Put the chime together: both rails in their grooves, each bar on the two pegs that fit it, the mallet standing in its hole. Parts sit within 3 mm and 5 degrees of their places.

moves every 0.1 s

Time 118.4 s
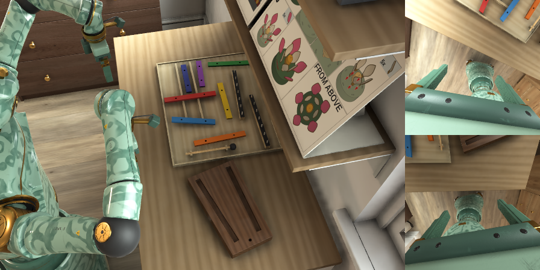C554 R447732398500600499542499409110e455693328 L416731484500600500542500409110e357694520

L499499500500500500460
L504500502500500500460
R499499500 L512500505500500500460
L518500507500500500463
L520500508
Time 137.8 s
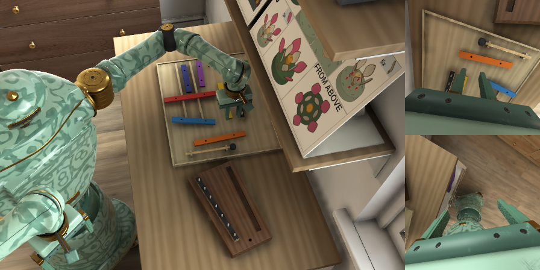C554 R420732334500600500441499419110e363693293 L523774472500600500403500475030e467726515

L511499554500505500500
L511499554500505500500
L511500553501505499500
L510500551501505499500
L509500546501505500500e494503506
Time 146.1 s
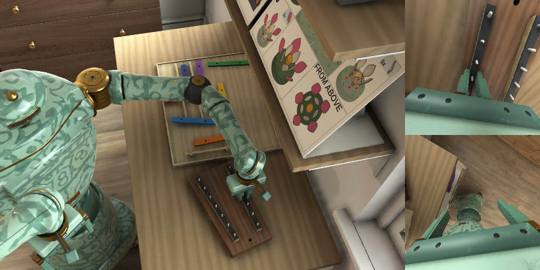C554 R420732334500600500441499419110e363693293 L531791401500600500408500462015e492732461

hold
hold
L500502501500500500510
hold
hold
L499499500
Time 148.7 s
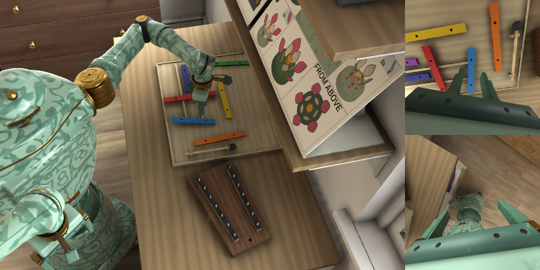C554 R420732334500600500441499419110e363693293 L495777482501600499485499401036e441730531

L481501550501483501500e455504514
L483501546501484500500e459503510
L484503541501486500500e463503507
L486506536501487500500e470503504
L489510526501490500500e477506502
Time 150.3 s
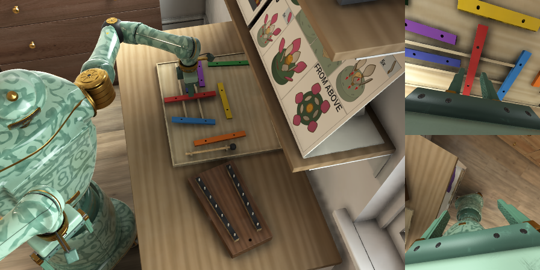C554 R420732334500600500441499419110e363693293 L483788509500600500520500402036e416738535

L500517500500500500500
L499513500
L499509500
L499506500
L500504500
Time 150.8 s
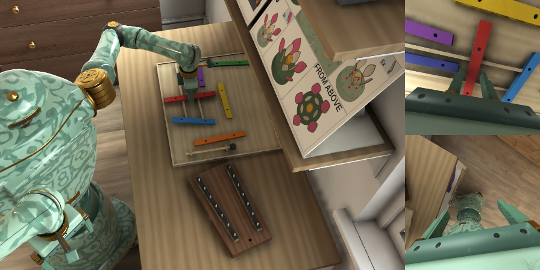C554 R420732334500600499441499419110e363693293 L483795509500600500520500402036e415741534

hold
hold
hold
L500499500500500500464
hold
hold
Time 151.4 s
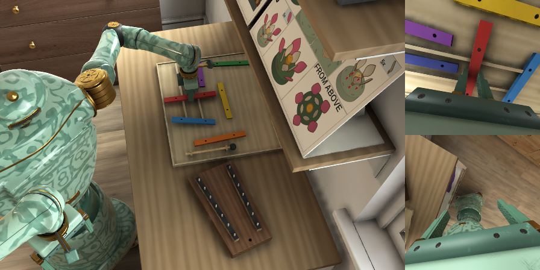C554 R420732334500600499441499419110e363693293 L483796509500600500520500402021e416741534

hold
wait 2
L499488500e499496501
L500476499e501490502
L501467494500499500500e507482502
L502463487500497501500e512478502
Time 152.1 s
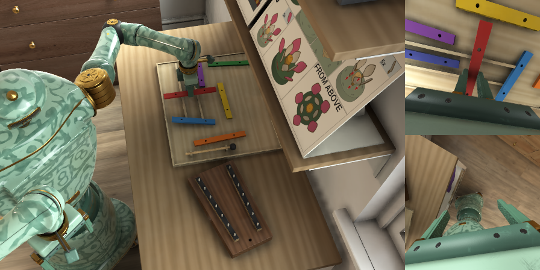C554 R420732334500600499441499419110e363693293 L483787508501600500521500402021e416737535

L506465473500496501500
L509471459500496500500
L511483450500496500500e540483494
L512493446499496500500e546491489
L513497444499496500500e549493485
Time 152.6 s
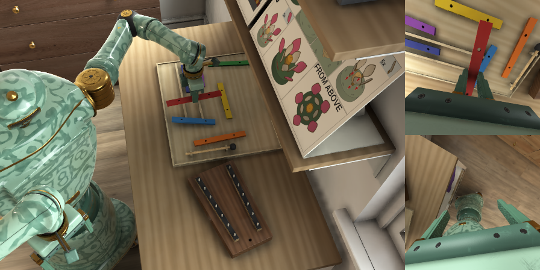C554 R420732334500600499441499419110e363693293 L489775487500600501528501404021e434727533

L513499443499496500500e551494480
L513500444499496500500e551498475
L513500444499496500500e550500471
L513499444499496499500e549503466
L513499444499496499500e546504462
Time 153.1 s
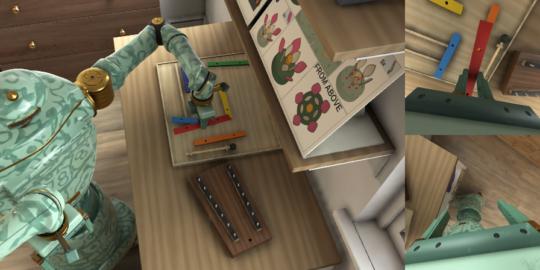C554 R420732334500600499441499419110e363693293 L496775461499600501534501406021e461726520

L513499444500496500500e543504459
L513499446500496500500e538502458
L512500450499496499500
L511501455499497499500
L509502461499497499500
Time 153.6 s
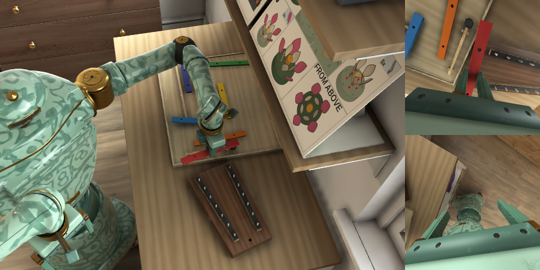C554 R420732334500600499441499419110e363693293 L504775431499600501541501409021e481727498

L508504467500497499500
L506509477
L505512486499499499500
L503511494
L501507499
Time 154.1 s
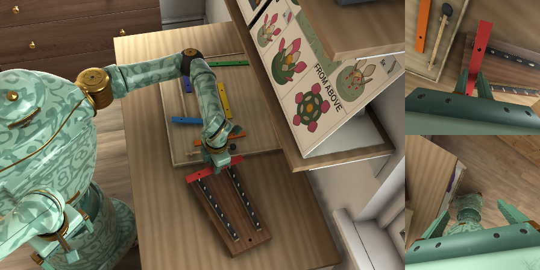C554 R420732334500600499441499419110e363693293 L508780420500600500544500410021e486729488

L500503501500500500500
L500501500
hold
hold
L499499501
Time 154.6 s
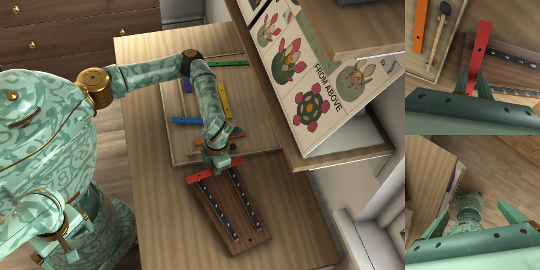C554 R420732334500600500441499419110e363693293 L508781420500600500544500410021e486730488

hold
L500500501
L500503500
L499507500
L499508500
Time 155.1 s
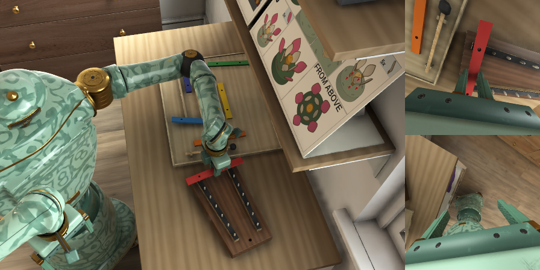C554 R420732334500600500441499419110e363693293 L508783420500600500544500410021e486730488

L499507501
L500506500
L500506500
L499506500
L499505500
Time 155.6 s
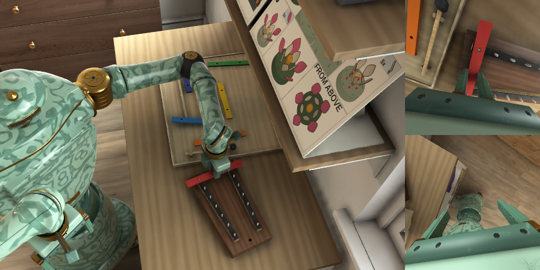C554 R420732334500600500441499419110e363693293 L508787420500600500544500410021e486732488

L500503501
hold
hold
hold
L499501500500500501510
L499501500500500501505
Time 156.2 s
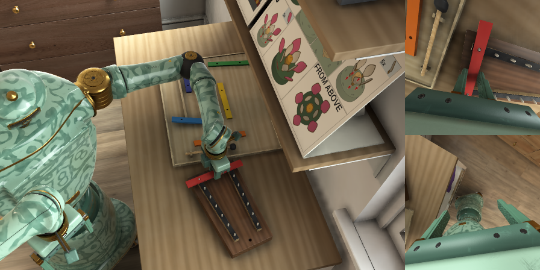C554 R420732334500600500441499419110e363693293 L508788420501600501544500410024e486732488

hold
hold
L500494501
L500484501
L501477507500501500500
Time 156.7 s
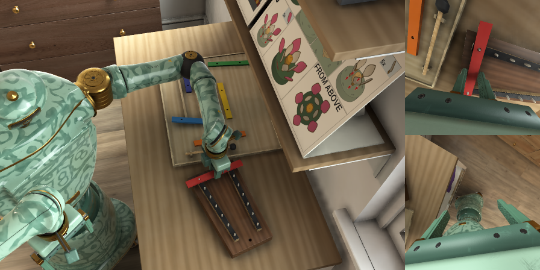C554 R420732334500600500441499419110e363693293 L508785420500600500544500410026e486731488

L502477519500503500500
L504482533500504500510
L506489544500505500500
L507494549500506500500
L507498550500506500500
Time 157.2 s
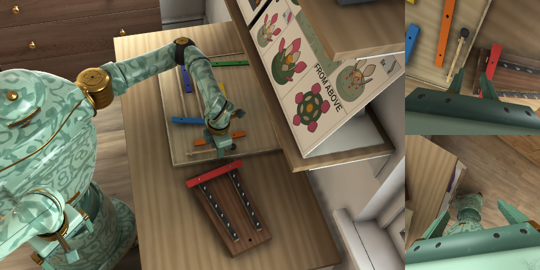C554 R420732334500600500441499419110e363693293 L510777438500600500537500407036e478728502

L507501548500506500500
L506504544501505500500
L505508537501504500500
L504512530500504500500
L503516522500504500500
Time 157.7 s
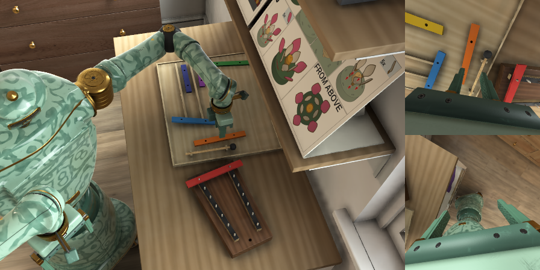C554 R420732334500600500441499419110e363693293 L512780458500600500529500404036e467727515

L501518513
L500515505
L500510502500501500500
L499504500
L499501500
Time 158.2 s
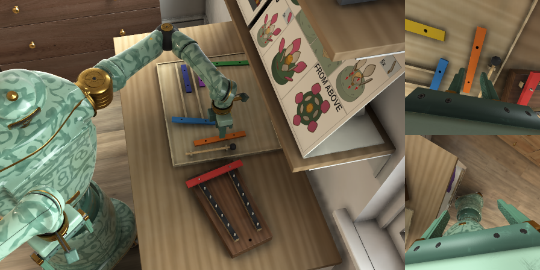C554 R420732334500600500441499419110e363693293 L512787462499600500526500403036e465727517

hold
hold
hold
L500509500
L500518500
L500520500
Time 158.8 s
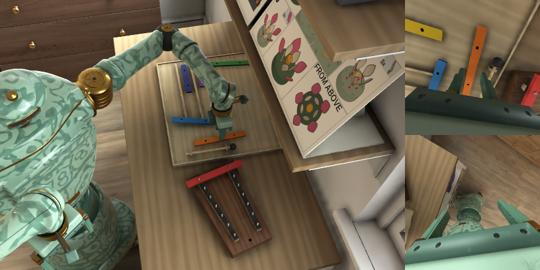C554 R420732334500600499441499419110e363693293 L512791462500600500526500403036e466728516

L500517501
L500513501500500499500
L500509500
L499506500
L499504500
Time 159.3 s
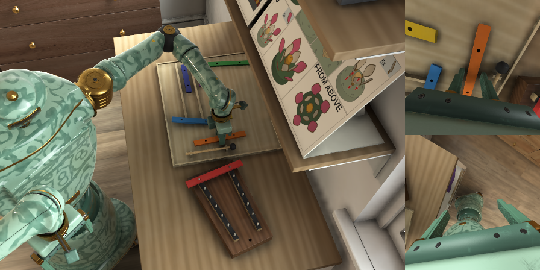C554 R420732334500600499441499419110e363693293 L512798462500600500526500403036e466728516

hold
hold
L500499501500500500464
hold
hold
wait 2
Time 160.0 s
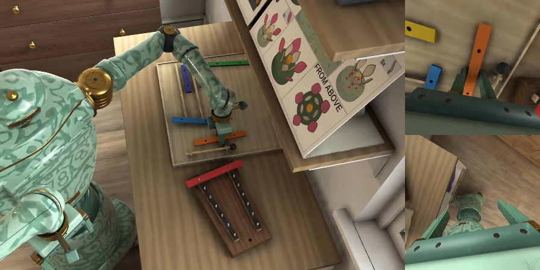C554 R420732334500600499441499419110e363693293 L512798463500600500526500403021e466728516

hold
hold
hold
L499488500
L499477499500499500500
L499467496500498500500
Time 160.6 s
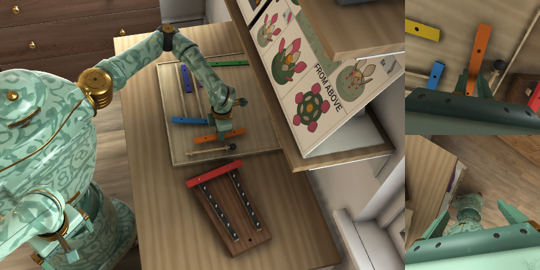C554 R420732334500600499441499419110e363693293 L512794462500600500526500403021e466728516

L499462491500497500500
L499461479501496500500
L499465467501496500500
L498475455500495500500
L497486448500495500500e528500466
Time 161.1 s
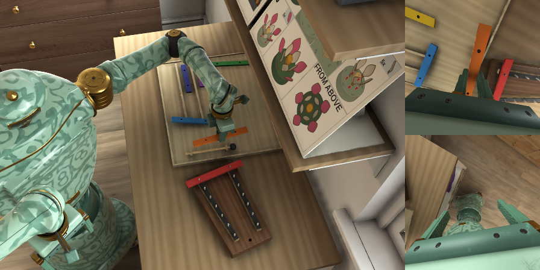C554 R420732334500600499441499419110e363693293 L512776446501600500534500406021e473728509

L497494446500495500500
L497497448500495500500
L497500451500496500500
L497501456499496500500
L497503462499496499500
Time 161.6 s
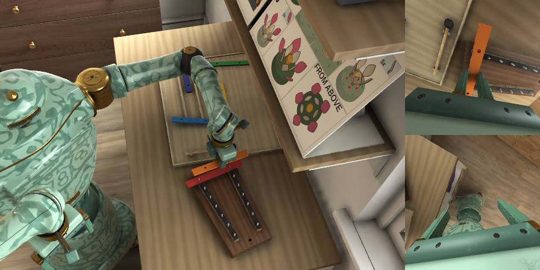C554 R420732334500600499441499419110e363693293 L512775423500600501541501409021e486728489

L498505468499497499500
L499509477500498500500
L499512486
L499511493
L499507498
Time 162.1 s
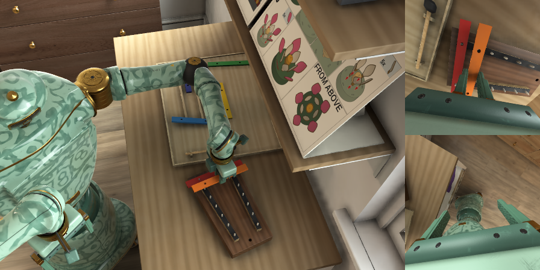C554 R420732334500600499441499419110e363693293 L512781412501600501544501410021e489730479

L499504500
hold
L500500501
hold
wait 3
L499503501
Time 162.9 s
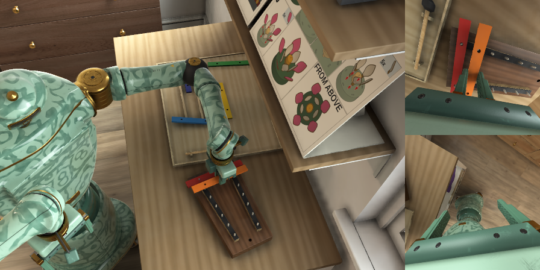C554 R420732334500600500441499419110e363693293 L512782412501600501544501410021e489731479

L499507501
L499508501
L500507500
L500506500
L499506500
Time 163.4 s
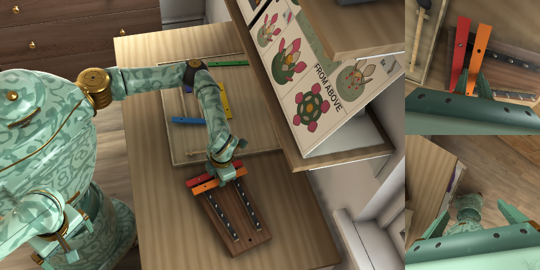C554 R420732334500600500441499419110e363693293 L512786412501600501544501410021e489732480

L499506500
L499505500
L500503500
hold
L500501501
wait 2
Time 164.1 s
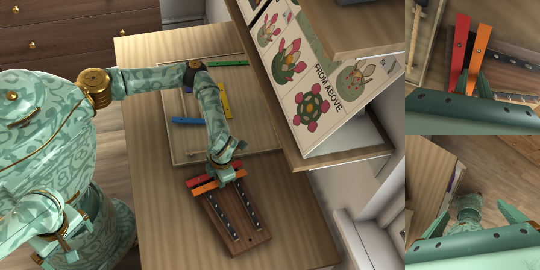C554 R420732334500600500441499419110e363693293 L512788412501600501544500410021e489733480

L500501501500500500510
L500501501500500500505
hold
hold
L499493500
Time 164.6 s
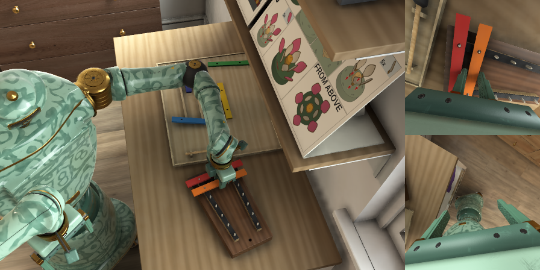C554 R420732334500600500441499419110e363693293 L512788412500600501544501410026e489734480

L499483501
L500477508500497499500
L501477521500491500500
L503482534500486500510
L504489543500483500500
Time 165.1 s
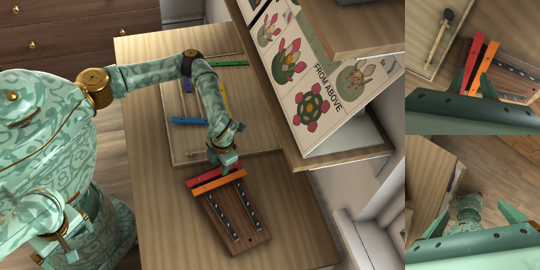C554 R420732334500600500441499419110e363693293 L512778422501600500556500417036e487729487

L504495548500482500500
L504498550500482501500
L504499550501481501500
L504499551501481500500
L505499550500481500500
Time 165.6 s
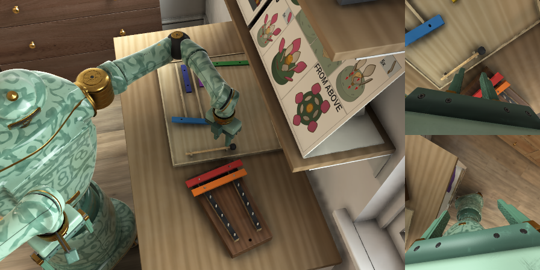C554 R420732334500600500441499419110e363693293 L513777446501600501579500439036e475727506

L505499550500481500500
L504500550500481500500
L504500550501482500500
L504499550501481500500
L505499550500481500500
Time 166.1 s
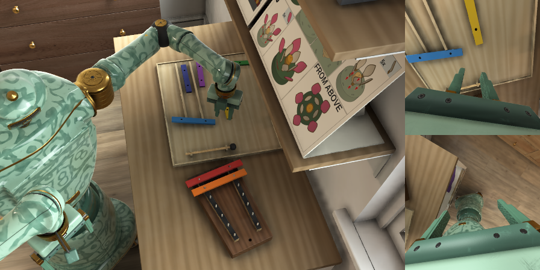C554 R420732334500600500441499419110e363693293 L515777472500600501595500469036e461726520

L505499550500482500500
L504500550500482500500
L504502548500482500500e481501512
L504504545500483500500e485504509
L503507539500485500500
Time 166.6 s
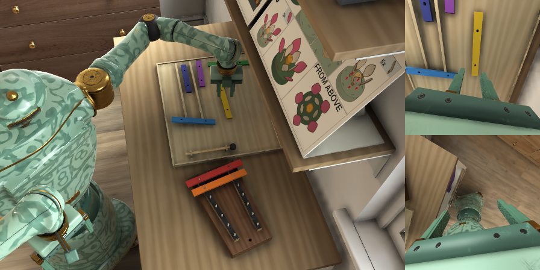C554 R420732334500600500441499419110e363693293 L516779500500600499600500504036e450726527

L502512531501487500500
L502515523501489500500
L501518513500492499500
L501515506500495499500
L500510502
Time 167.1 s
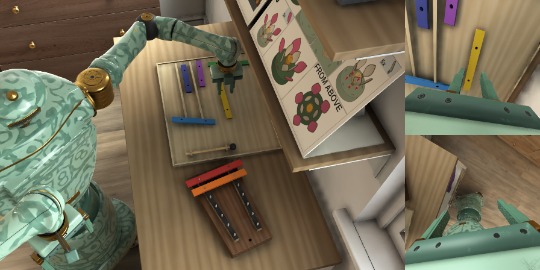C554 R420732334500600500441499419110e363693293 L517787508500600500598500520036e448726528

L500504500
L499501499
hold
hold
hold
L499509500
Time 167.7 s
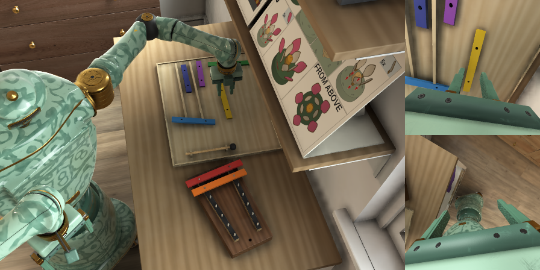C554 R420732334500600499441499419110e363693293 L517788508500600500598500520036e448726528

L498518501
L499520501
L499517500
L499513500
L499510500
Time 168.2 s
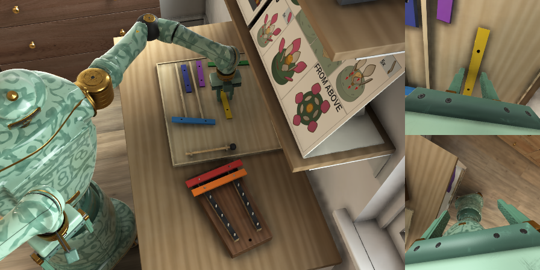C554 R420732334500600499441499419110e363693293 L516796508500600500598500520036e448726528

L500506500
L500503500
hold
hold
L500500500500500500464
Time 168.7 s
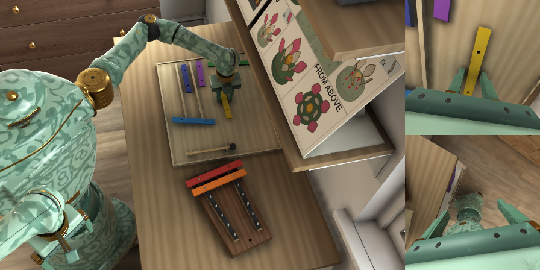C554 R420732334500600499441499419110e363693293 L516798508500600500598500520036e449726527

hold
hold
hold
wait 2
L499489500e496502502
L499478500e496501502
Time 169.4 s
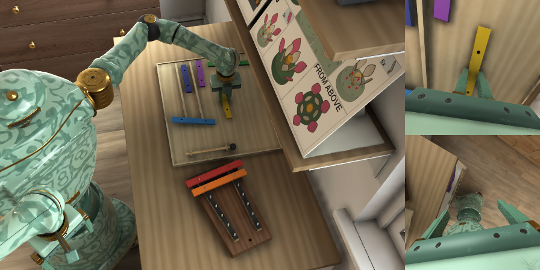C554 R420732334500600499441499419110e363693293 L516797508500600500598500520021e449727528

L499468497500504500500e496499502
L499464492501510500500e500498500
L499462482500514500500
L498464470500516501500
L498473458500517501500
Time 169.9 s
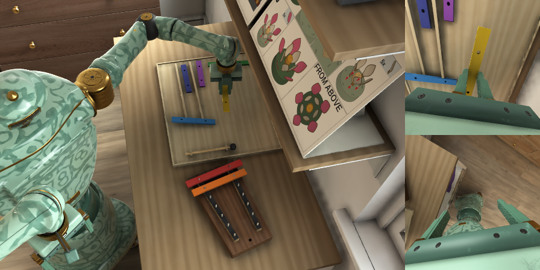C554 R420732334500600499441499419110e363693293 L516779501501600500600499502021e449725527

L498484451500517501500
L497493447500518501500
L497498446500518500500
L497500446500517500500
L497499446499517500500
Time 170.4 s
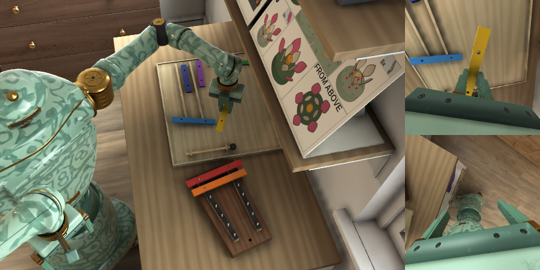C554 R420732334500600499441499419110e363693293 L516775477500600501596500473021e461726520

L497499445499518500500
L497500446500518500500
L497500446500518500500e528501469
L497499447500517500500
L497498447499517500500
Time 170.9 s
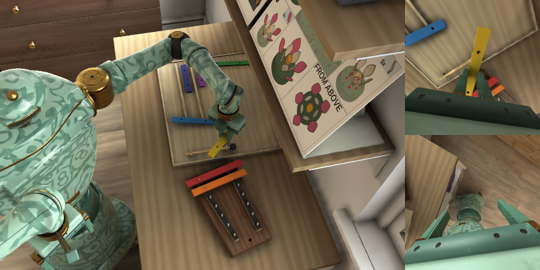C554 R420732334500600499441499419110e363693293 L516775445500600501581501441021e477727504

L496500447499517500500
L497500448499517500500
L497499450500517499500
L497500454500515499500
L498501459499513500500
